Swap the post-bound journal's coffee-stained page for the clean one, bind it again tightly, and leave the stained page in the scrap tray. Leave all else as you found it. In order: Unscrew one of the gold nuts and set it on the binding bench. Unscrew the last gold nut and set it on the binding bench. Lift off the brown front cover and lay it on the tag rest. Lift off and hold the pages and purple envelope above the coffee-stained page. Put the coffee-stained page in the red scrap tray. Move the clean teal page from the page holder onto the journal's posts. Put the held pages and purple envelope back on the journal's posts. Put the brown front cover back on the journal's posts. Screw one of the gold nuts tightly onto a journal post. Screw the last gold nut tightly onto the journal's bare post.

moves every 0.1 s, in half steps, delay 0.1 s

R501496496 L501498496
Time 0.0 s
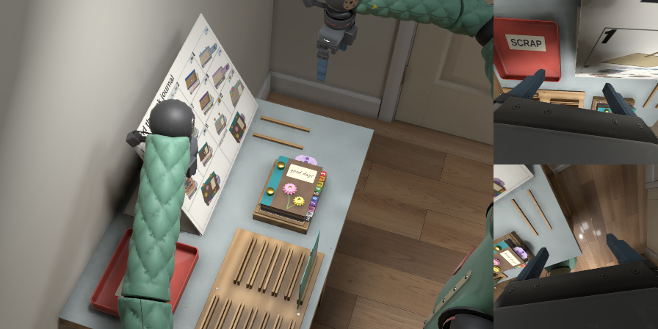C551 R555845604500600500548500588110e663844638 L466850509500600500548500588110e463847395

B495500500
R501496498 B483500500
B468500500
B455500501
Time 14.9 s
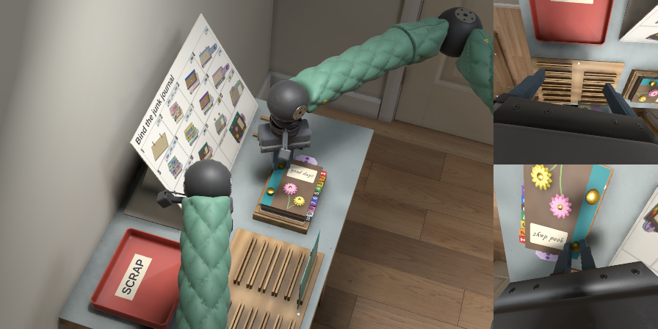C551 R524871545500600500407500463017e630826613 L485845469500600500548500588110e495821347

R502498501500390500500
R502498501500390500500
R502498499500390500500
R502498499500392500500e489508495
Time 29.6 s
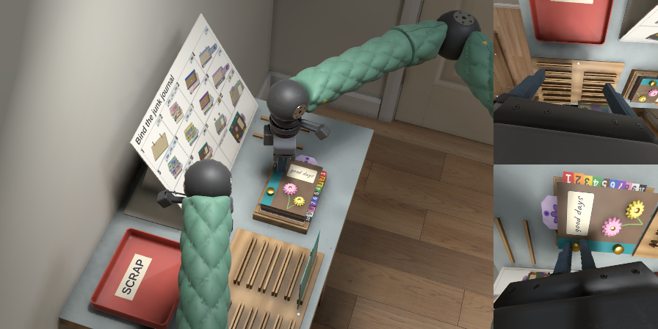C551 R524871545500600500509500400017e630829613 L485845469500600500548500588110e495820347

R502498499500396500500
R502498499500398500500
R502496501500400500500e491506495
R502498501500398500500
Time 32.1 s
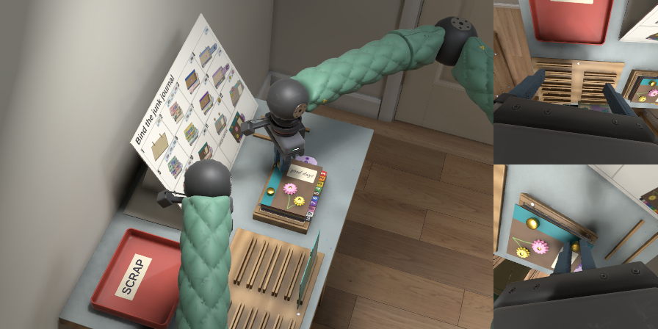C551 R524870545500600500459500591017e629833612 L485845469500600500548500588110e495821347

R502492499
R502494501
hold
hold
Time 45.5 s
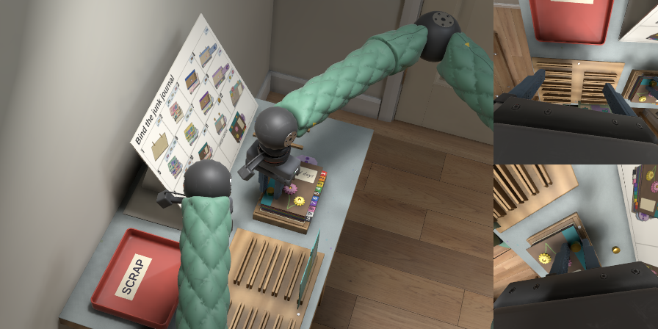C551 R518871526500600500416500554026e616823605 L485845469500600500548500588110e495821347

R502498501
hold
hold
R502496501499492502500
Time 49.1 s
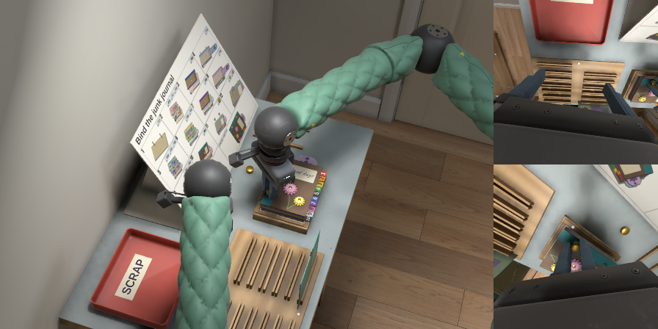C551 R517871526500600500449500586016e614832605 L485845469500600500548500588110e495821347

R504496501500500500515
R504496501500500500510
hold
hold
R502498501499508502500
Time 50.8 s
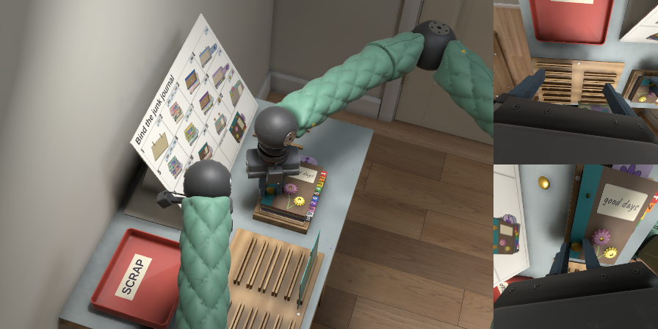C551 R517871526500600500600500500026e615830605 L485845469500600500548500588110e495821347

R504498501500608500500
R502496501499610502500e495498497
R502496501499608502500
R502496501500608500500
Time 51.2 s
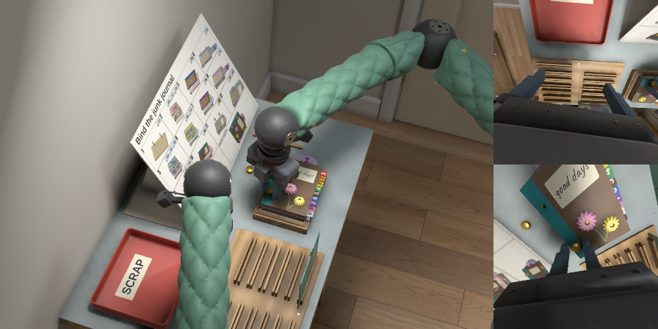C551 R517871526500600500568500426026e615829605 L485845469500600500548500588110e495821347

R502498501500610500500
R502498501500608500500e495496497
R504498501500608500500
R504496501499610502500
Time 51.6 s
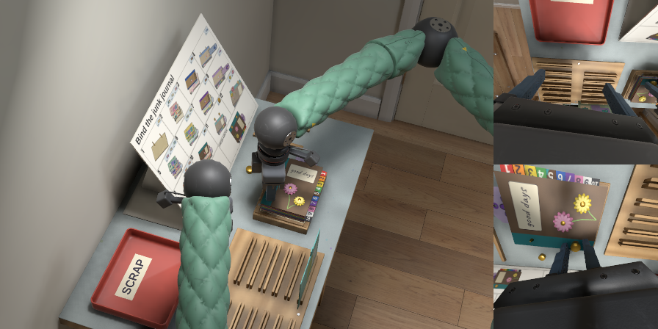C551 R517871526500600500481500402026e615827605 L485845469500600500548500588110e495821347

R502498499499610502500
R502498501500608500500e495494497
R502498501500610500500
R502496501500610500500
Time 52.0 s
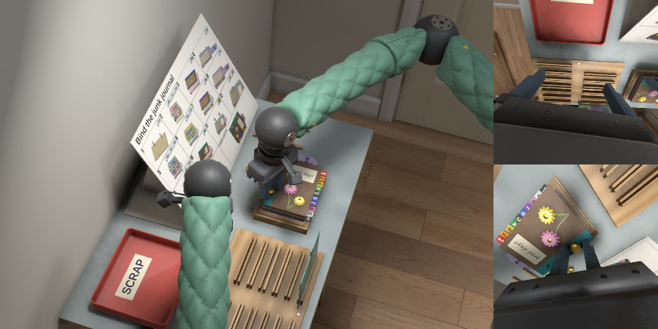C551 R517871526500600500420500440026e615825605 L485845469500600500548500588110e495821347

R502496501500608500500
R502496501500608500500
R504496501500608500500e495496497
R504498501498602501500
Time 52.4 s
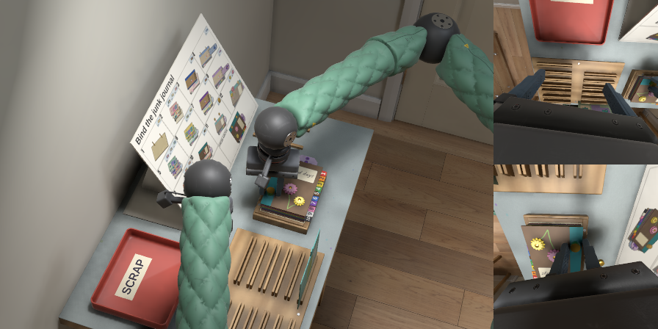C551 R517871526500600501402500519026e615824605 L485845469500600500548500588110e495821347

R502498499499562502500
R502498501500522500500
hold
R504496501500500500474
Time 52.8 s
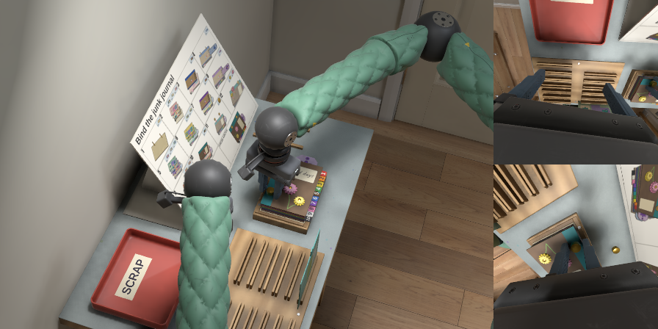C551 R517871526500600500416500554026e616823605 L485845469500600500548500588110e495821347

hold
hold
R502498501
R502498501500492500500
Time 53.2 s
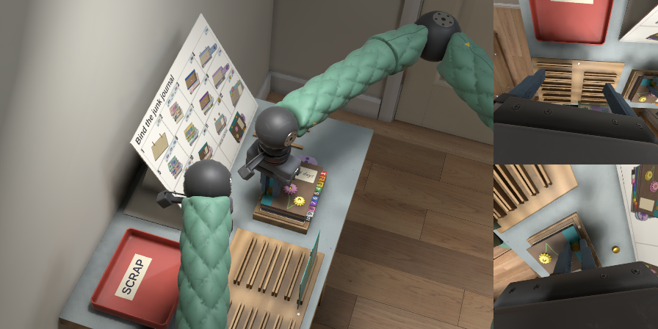C551 R518871526500600500416499554017e616823605 L485845469500600500548500588110e495821347

R502498501500454500500
R502498501500412500500
R502498501500396500500e491512495
R502498501500392500500
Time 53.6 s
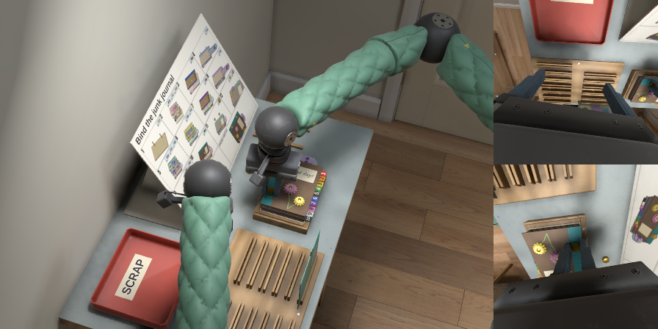C551 R518871526500600500400500502017e616824605 L485845469500600500548500588110e495821347

R502498501500390500500
R502498501500390500500
R502498501500392500500e493508496
R502498501500390500500
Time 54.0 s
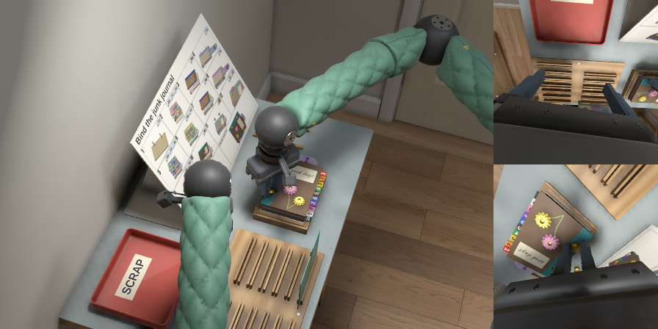C551 R518871526500600500424500435017e615826605 L485845469500600500548500588110e495821347

R502498501500390500500
R502498501502392501500
R502498501502392501500
R502498499500390500500
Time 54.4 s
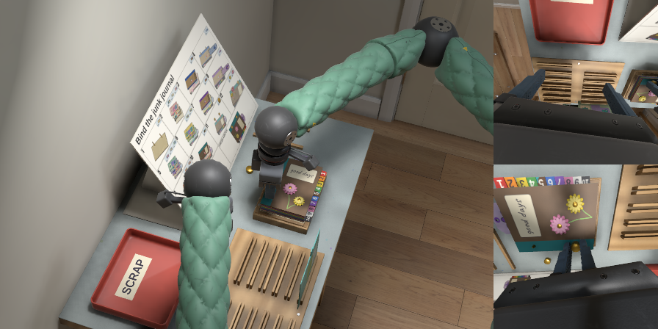C551 R518871526500600500496500400017e615827605 L485845469500600500548500588110e495821347

R502498499500390500500e496510499
R502498499500390500500
R502498501500392500500
R502498501500390500500
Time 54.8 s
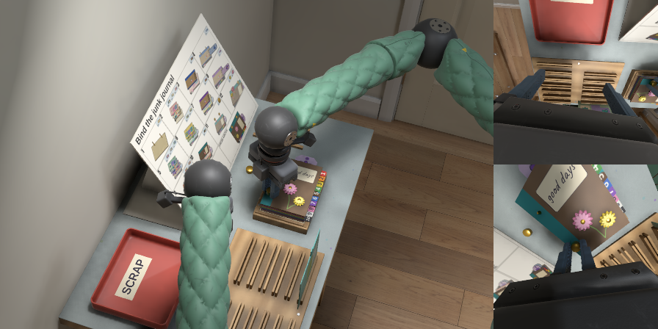C551 R518871526500600500578500437017e615829605 L485845469500600500548500588110e495821347

R502498501500390500500
R502498501500392500500e493508496
R502498501500388500500
R502498499500388500500
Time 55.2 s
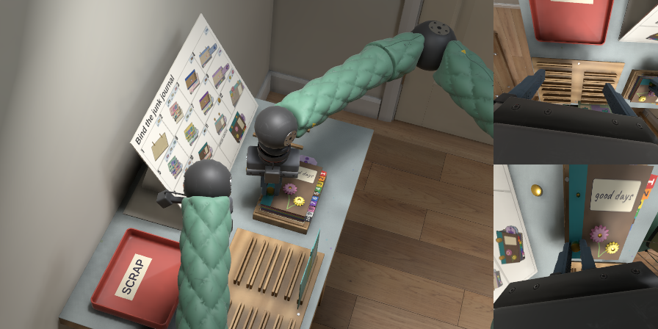C551 R517871526500600500600500506017e615830605 L485845469500600500548500588110e495821347

R504498499500394500500
R504498501500392500500
R504498501500388500500e495504497
R502498501500390500500
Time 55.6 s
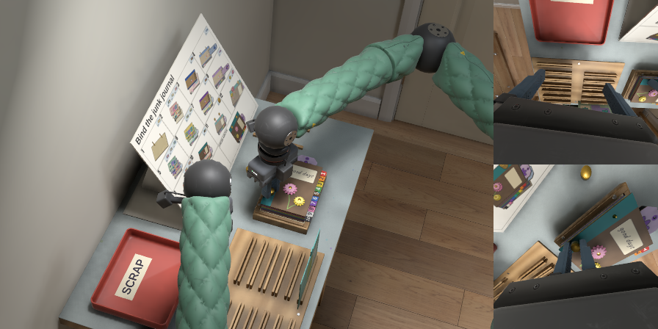C551 R517871526500600500555500584017e615831605 L485845469500600500548500588110e495821347

R502498501500392500500
R502498501500392500500
R502498501502390501500
R504498501502396501500e493508496
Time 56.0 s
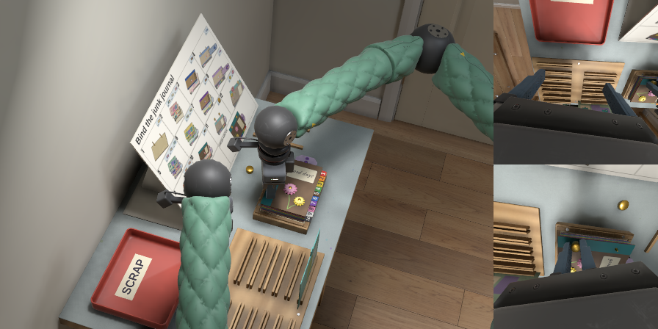C551 R517871526500600500475500597017e614833605 L485845469500600500548500588110e495821347

R504498501500438500500
R502498501500478500500
hold
hold
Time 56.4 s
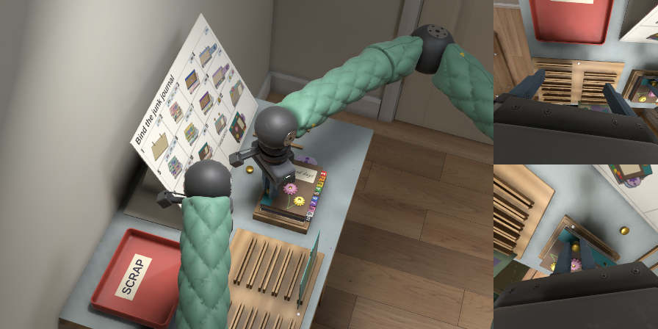C551 R517871526500600500449500586017e614833605 L485845469500600500548500588110e495821347

R502498501500502500514
R502498501500502500509
hold
hold
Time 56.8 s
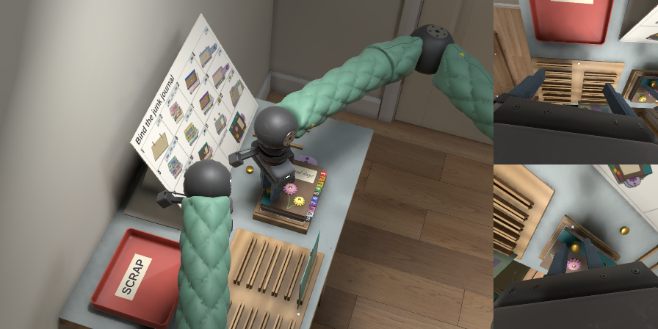C551 R517871526500600500450500586031e614833605 L485845469500600500548500588110e495821347

hold
hold
R504496501499506502500
R504498501499544502500
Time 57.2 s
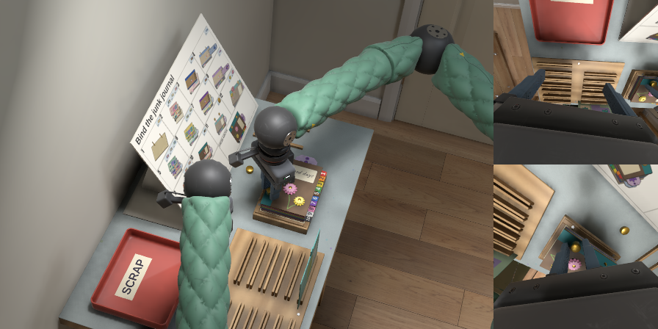C551 R517871526500600500450500587026e614833605 L485845469500600500548500588110e495821347

R502498501500584500500
R502498501500602500500e495496497
R502496499500606500500
R502496501500608500500
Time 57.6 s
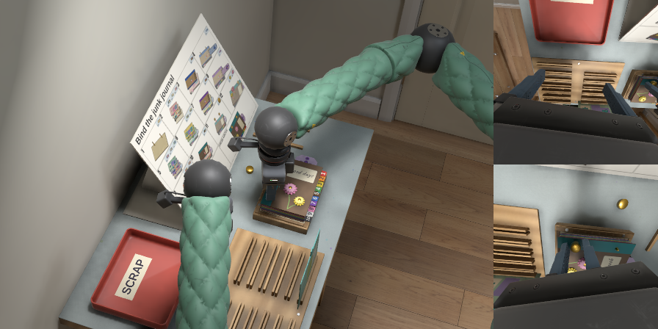C551 R518871526500600500510500600026e614832605 L485845469500600500548500588110e495821347

R502496501499606502500
R504498501499608502500
R504496501498606499500
R502496501498606499500e495496497
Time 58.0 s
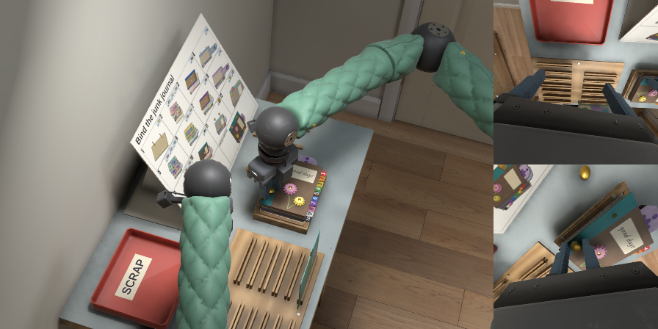C551 R518871526500600500585500553026e615831605 L485845469500600500548500588110e495821347

R502498501500604500500
R502498501500606500500
R502498501499606502500
R504496501499606502500
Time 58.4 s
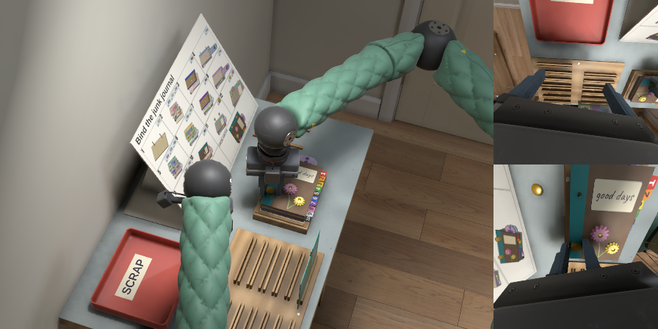C551 R517871526500600500599500485026e615830605 L485845469500600500548500588110e495821347

R504496501500604500500
R502498499500606500500e493498496
R502498499500598500500
R502496501500560500500
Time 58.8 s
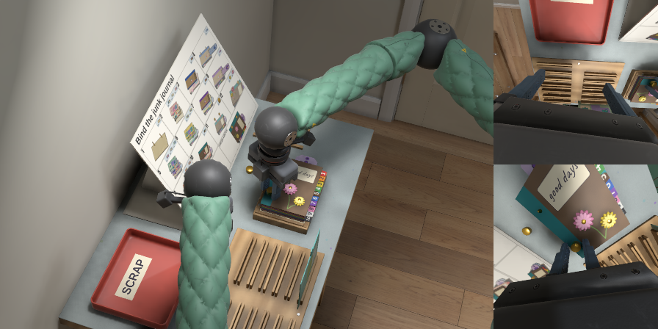C551 R518871526500600500551500414026e615828605 L485845469500600500548500588110e495821347

R502498501500522500500
R502496501
R504496501499500502474
hold
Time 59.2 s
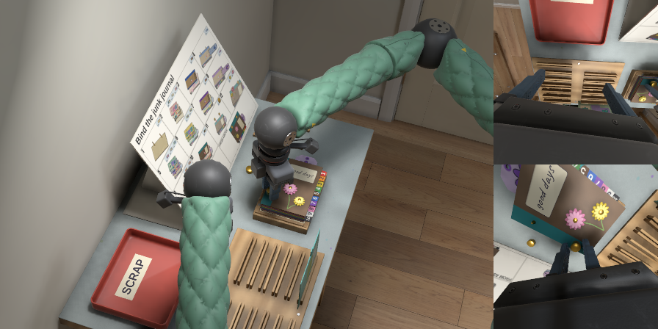C551 R518871526500600500543500410026e615828605 L485845469500600500548500588110e495821347

R502498501500498500500
hold
hold
hold
R502498501500494500500
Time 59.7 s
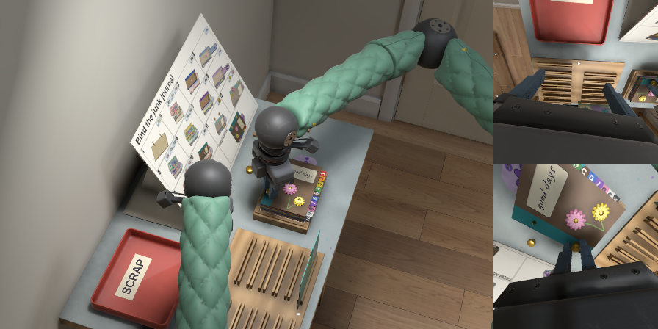C551 R518871526500600500543500410017e615828605 L485845469500600500548500588110e495821347

R502498501500456500500
R502498501500414500500
R502498501500396500500e493510496
R502498501500394500500
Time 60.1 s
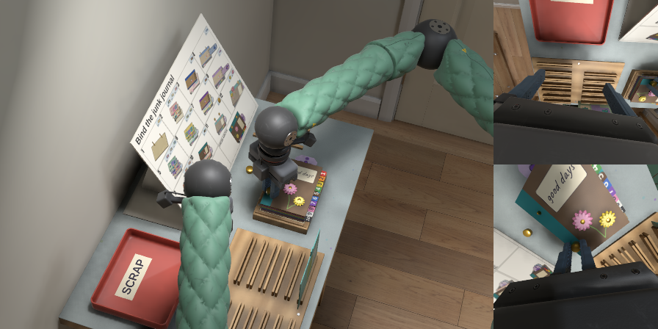C551 R518871526500600500577500436017e615829605 L485845469500600500548500588110e495821347

R502498501500394500500
R502498499500392500500
R502498499500396500500e493508496
R502498501500392500500
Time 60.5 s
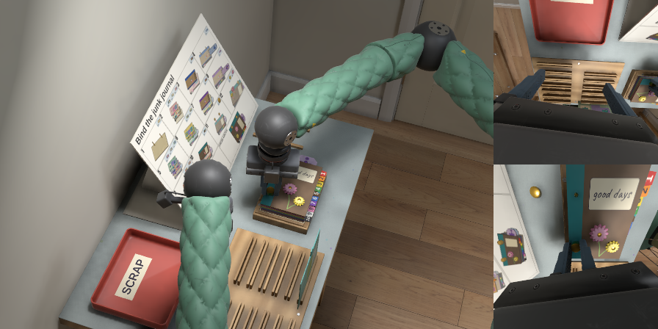C551 R517871526500600500600500501017e615830605 L485845469500600500548500588110e495821347

R504498501500392500500
R504498501500394500500
R502498501500394500500
R502498501502396501500e493508496
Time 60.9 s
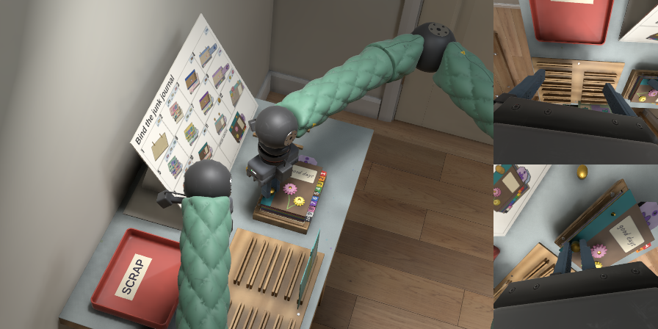C551 R518871526500600500560500580017e614832605 L485845469500600500548500588110e495821347

R502498501502396501500
R502498499500394500500
R502498499500392500500
R504496501500400500500e495504497
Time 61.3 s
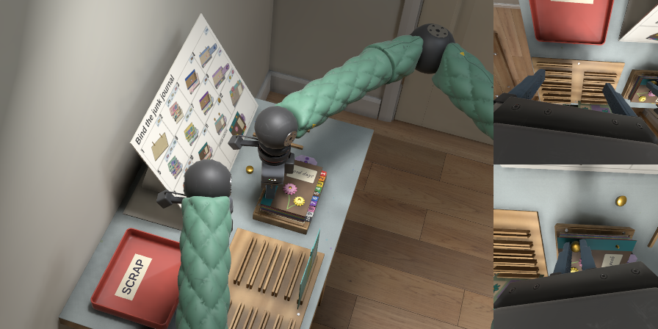C551 R517871526500600500495500600017e614832605 L485845469500600500548500588110e495821347

R504498501500438500500
hold
hold
R502496501500500500500
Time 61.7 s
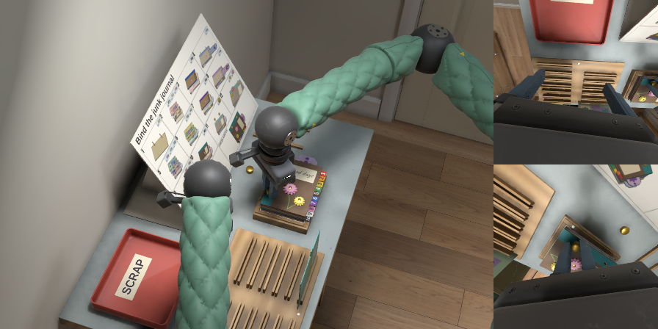C551 R518871526500600500449500586017e614832605 L485845469500600500548500588110e495821347

hold
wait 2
R502494501
R502490501
R504488501
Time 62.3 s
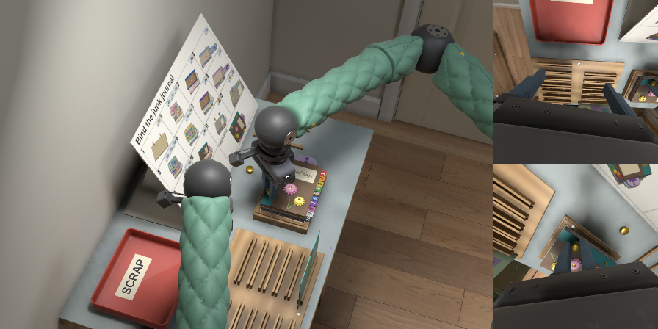C551 R517870526500600500449500586017e614832605 L485845469500600500548500588110e495821347

R504490501
R502492501
hold
hold
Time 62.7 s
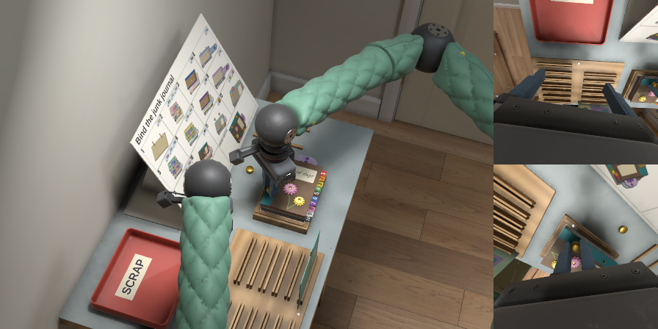C551 R517869526500600500449500586017e614831605 L485845469500600500548500588110e495821347

hold
R504492501500526500500
R500486500500556500500
R486484505500580500500
R473486509500594500500
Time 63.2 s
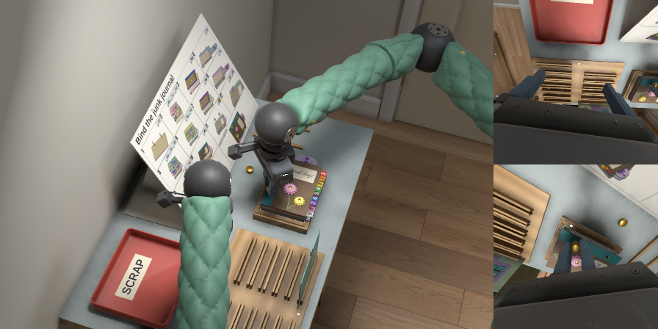C551 R517867526500600500475500597017e613830604 L485845469500600500548500588110e495821347

R455492513499602502500
R442496516499604502500e463494476
R442508516500602500500
R446520515499606502500
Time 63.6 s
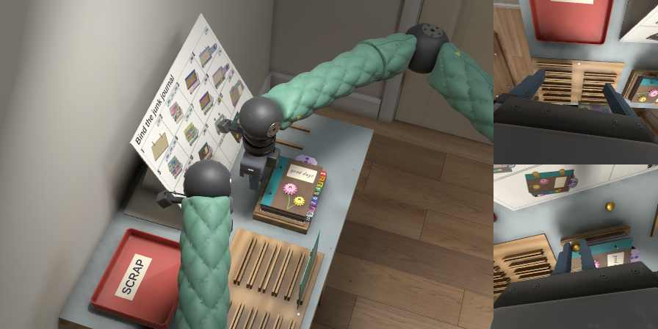C551 R506866529500600500550500587017e607828600 L485845469500600500548500588110e495821347

R466538512499602502500
R486554507499600502500
R499554502501586502500
R502542501500566500500
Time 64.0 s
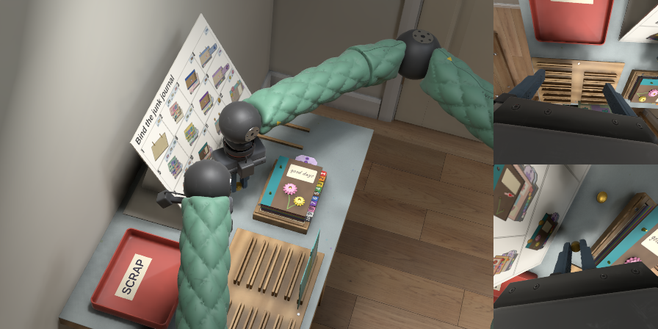C551 R499875531500600500593500536017e605832599 L485845469500600500548500588110e495821347

R502530499500538500500
R504522499
R504514501
R501510502
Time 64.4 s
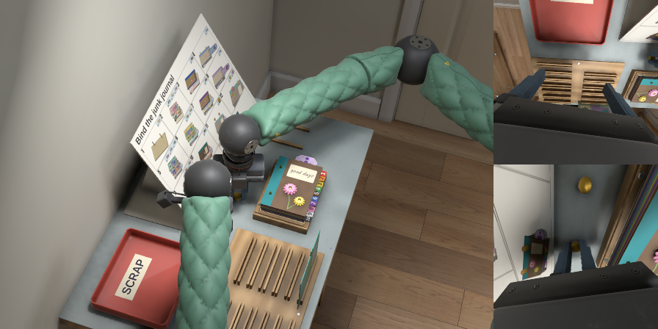C551 R499883530500600500600500505017e605836599 L485845469500600500548500588110e495821347

R502504501
R502498499500500500514
R502496501500500500513
hold
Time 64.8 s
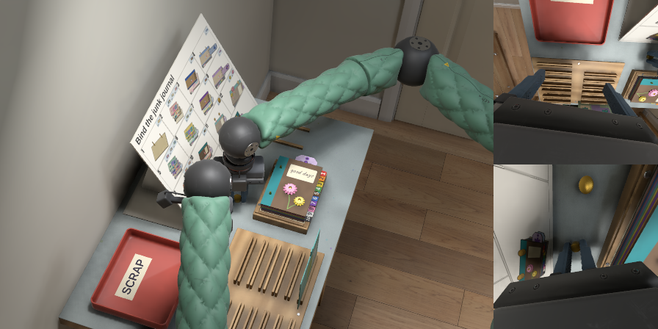C551 R499884531500600500600500505017e605837599 L485845469500600500548500588110e495821347

hold
hold
hold
R502486499
R502468499499500502503
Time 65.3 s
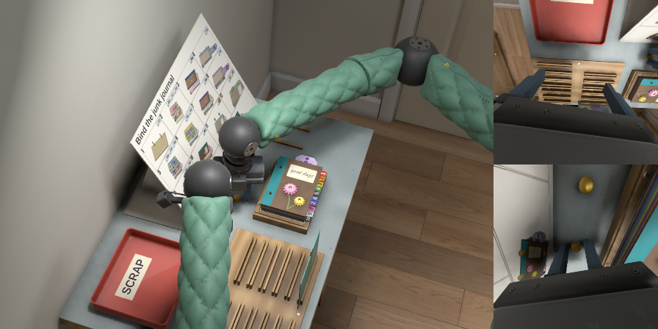C551 R499883531500600500600500505030e605836599 L485845469500600500548500588110e495821347

R504442501e493474494 Le497504510
R508422502500502500518
R529420501500508500500
R555434502498516499528
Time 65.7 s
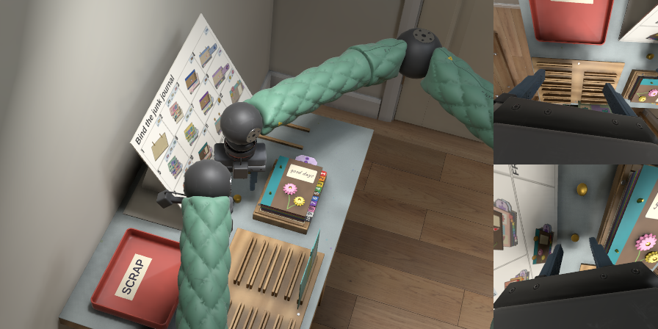C551 R501869531499600500600501502050e607829600 L485845469500600500548500588110e495821347

R583458506498524499500
R598482505500528500531
R598494505500530500500
R586496504499530498511
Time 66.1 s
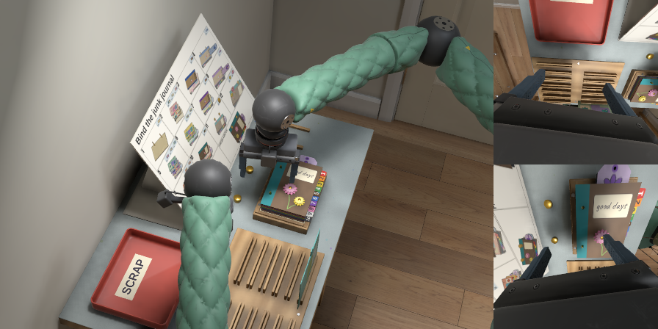C551 R518864531499600500599501485102e617827606 L485845469500600500548500588110e495821347

R564498502499526498500
R541498501501520498500
R519498499500510500500
R508498500
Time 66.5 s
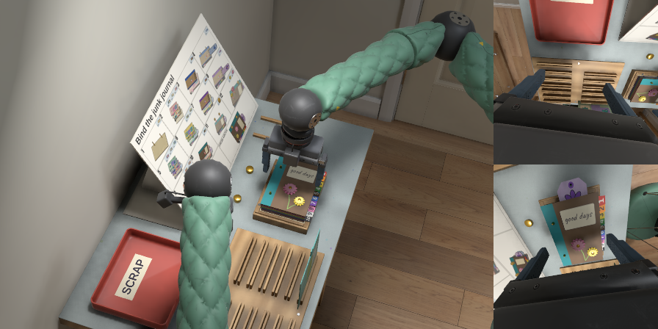C551 R530864532499600500595501468110e626827611 L485845469500600500548500588110e495821347

Re498498499
hold
hold
hold
